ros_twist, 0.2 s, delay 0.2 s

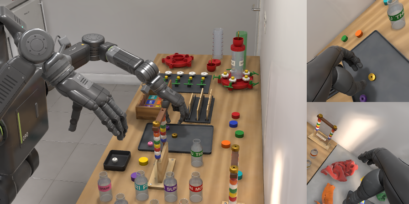R 436 -301 432, 0 0 -100, 100 0 0, 96, tips 15 -12 123, 21 106 124, 4 106 125, -13 107 122, -28 104 102. L 493 367 77, -1 0 -100, -100 4 1, 29, tips 15 -25 125, 23 -69 125, 7 -69 125, -10 -40 66, -22 -39 60. Base. Camera 745 -1080 914, -20 87 -46, 98 20 -5

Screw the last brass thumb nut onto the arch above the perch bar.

right_twist: {linear: {x: 0.002, y: -0.001, z: -0.001}, angular: {x: 0.00, y: 0.00, z: 0.00}}
right_gripper: {position: 0.096}
right_thumb: {thumb_x: 0.000, thumb_y: 0.000, thumb_z: 0.000}
right_index: {index_x: 0.000, index_y: 0.000, index_z: 0.000}
right_middle: {middle_x: 0.000, middle_y: 0.000, middle_z: 0.000}
right_ring: {ring_x: 0.000, ring_y: 0.000, ring_z: 0.000}
right_little: {little_x: 0.000, little_y: 0.000, little_z: 0.000}
left_twist: {linear: {x: -0.001, y: -0.001, z: -0.019}, angular: {x: 0.00, y: 0.00, z: 0.00}}
left_gripper: {position: 0.029}
left_thumb: {thumb_x: 0.000, thumb_y: 0.000, thumb_z: 0.000}
left_index: {index_x: 0.000, index_y: 0.000, index_z: 0.000}
left_middle: {middle_x: 0.000, middle_y: 0.000, middle_z: 0.000}
left_ring: {ring_x: 0.000, ring_y: 0.000, ring_z: 0.000}
left_little: {little_x: 0.000, little_y: 0.000, little_z: 0.000}
cmd_vel: {linear: {x: 0.000, y: 0.000}, angular: {z: 0.00}}
